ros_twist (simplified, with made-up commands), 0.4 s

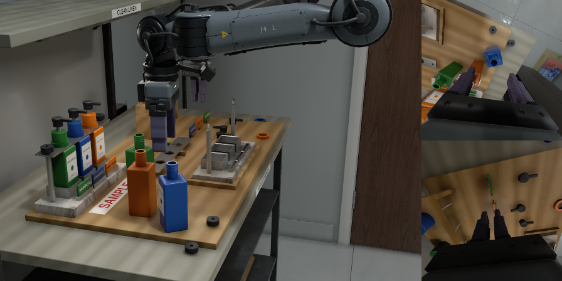R 402 -411 111, 0 0 -100, -100 0 0, 15. L 259 239 211, 0 0 -100, -18 98 0, 72. Base. Camera -136 1197 580, 28 -90 -34, -96 -30 0

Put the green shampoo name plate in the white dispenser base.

right_twist: {linear: {x: 0.001, y: 0.001, z: 0.001}, angular: {x: 0.00, y: 0.00, z: 0.00}}
right_gripper: {position: 0.015}
left_twist: {linear: {x: 0.000, y: 0.000, z: 0.000}, angular: {x: 0.00, y: 0.00, z: 0.00}}
left_gripper: {position: 0.072}
cmd_vel: {linear: {x: -0.024, y: -0.123}, angular: {z: 0.001}}
